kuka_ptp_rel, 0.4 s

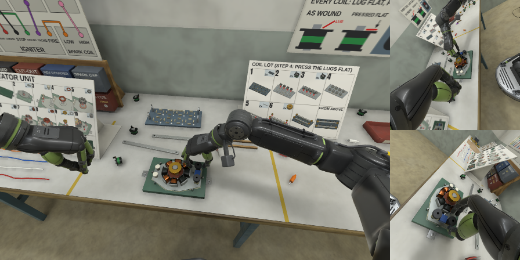R joints 59 39 -70 108 74 -60 -12, 432 -49 866, 1 0 -100, 28 96 0, 33, tips 15 23 124, 24 70 126, 6 71 125, -10 40 64, -22 40 55. L joints 76 81 -67 123 110 -66 -29, 360 247 1005, -1 0 -100, -35 93 0, 0, tips 16 -46 123, 24 -50 126, 6 -47 124, -10 -42 58, -22 -41 53. Torso joints 407. Base. Head -6 46. Camera 102 -7 1377, 69 -7 -72, -10 -100 0

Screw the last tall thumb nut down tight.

R: PTP_REL {A1 5.03, A2 -10.31, A3 -0.52, A4 -19.96, A5 24.05, A6 -20.41, A7 -52.46}
R: GRIP(32.4)
R: SET_ring({ring_x 0.1, ring_y 0.1, ring_z 1.2})
R: SET_little({little_x -0.4, little_y -0.1, little_z 2.9})
L: PTP_REL {A1 0.00, A2 0.06, A3 0.00, A4 0.05, A5 0.02, A6 0.02, A7 -0.01}
